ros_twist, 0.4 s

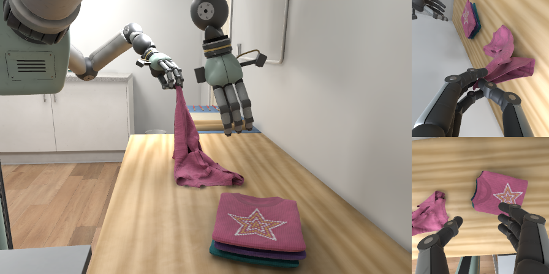R 425 -413 245, 24 -9 -97, -37 -93 0, 66, tips 0 -43 145, 23 42 147, 0 41 147, -23 42 147. L 491 54 273, 24 -78 -57, -16 55 -82, 0, tips 0 4 143, 23 4 143, 0 -14 149, -23 4 143. Base. Camera 34 -985 398, 47 84 -27, 87 -48 3

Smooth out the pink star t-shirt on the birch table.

right_twist: {linear: {x: 0.000, y: 0.000, z: 0.000}, angular: {x: 0.00, y: 0.00, z: 0.00}}
right_gripper: {position: 0.067}
right_thumb: {thumb_x: 0.000, thumb_y: 0.000, thumb_z: 0.000}
right_index: {index_x: 0.000, index_y: 0.000, index_z: 0.000}
right_middle: {middle_x: 0.000, middle_y: 0.000, middle_z: 0.000}
right_ring: {ring_x: 0.000, ring_y: 0.000, ring_z: 0.000}
left_twist: {linear: {x: 0.000, y: 0.000, z: 0.000}, angular: {x: 0.00, y: 0.00, z: 0.00}}
left_gripper: {position: 0.000}
left_thumb: {thumb_x: 0.000, thumb_y: 0.000, thumb_z: 0.000}
left_index: {index_x: 0.000, index_y: 0.000, index_z: 0.000}
left_middle: {middle_x: 0.000, middle_y: 0.000, middle_z: 0.000}
left_ring: {ring_x: 0.000, ring_y: 0.000, ring_z: 0.000}
cmd_vel: {linear: {x: -0.008, y: 0.007}, angular: {z: 0.148}}
